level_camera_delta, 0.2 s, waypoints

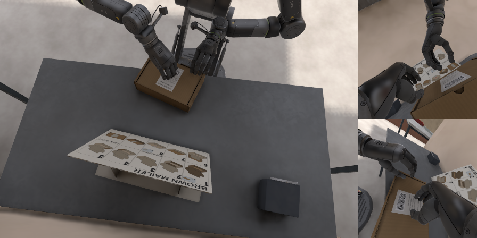R -39 749 448, 0 100 -1, 74 -1 -68, 31, tips 16 25 123, 21 70 125, 4 72 125, -13 73 121, -28 75 110. L 71 758 444, -36 53 -77, 22 85 48, 22, tips 15 -28 124, 21 -66 125, 4 -65 125, -12 -66 122, -28 -68 109. Base. Camera 1655, 1 95 30, 100 -1 0

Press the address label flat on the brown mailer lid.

R525514516500505500504t499496501i500503500m500501500r500501500l500500500 L499508500500501500493t500497499i500503499m500501499r500500500l500500500 B500500500
